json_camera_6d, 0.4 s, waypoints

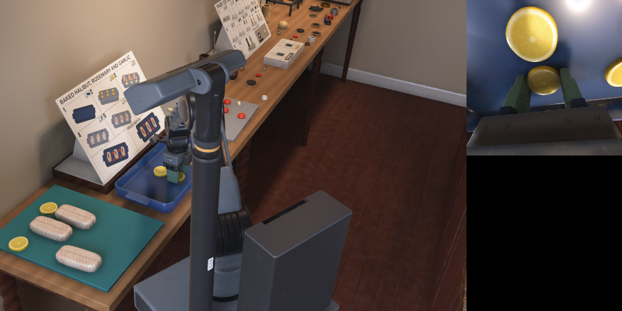R -187 62 1829, -6 83 56, 42 -49 76, 48. Base. Camera 1993, 6 -82 -56
{"arm": {"position": [-0.187, 0.062, 1.829], "rotation": [-0.905, -0.282, 0.319, 0.422, -0.488, 0.764], "gripper": 0.048}, "base": [0.000, 0.000, 0.000]}

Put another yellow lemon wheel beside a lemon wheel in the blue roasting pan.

{"arm": {"position": [-0.187, 0.063, 1.829], "rotation": [-0.905, -0.283, 0.319, 0.422, -0.488, 0.764], "gripper": 0.062}, "base": [0.000, 0.000, 0.000]}
